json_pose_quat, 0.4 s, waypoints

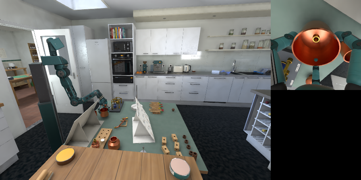R 421 -173 80, 0 0 -100, -74 67 0, 92, tips 0 -54 152, 48 27 153, -47 27 153. Base. Camera 111 -1437 744, 49 82 -31, 86 -51 -1
{"arm": {"position": [0.421, -0.173, 0.080], "rotation": [0.001, -0.407, 0.913, 0.000], "gripper": 0.092, "thumb": [0.000, -0.054, 0.152], "index": [0.048, 0.027, 0.153], "middle": [-0.047, 0.027, 0.153]}, "base": [0.000, 0.000, 0.000]}

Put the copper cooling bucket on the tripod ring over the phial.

{"arm": {"position": [0.446, -0.158, 0.190], "rotation": [0.002, -0.421, 0.907, -0.001], "gripper": 0.078, "thumb": [0.000, -0.029, 0.148], "index": [0.015, 0.008, 0.145], "middle": [-0.015, 0.009, 0.145]}}
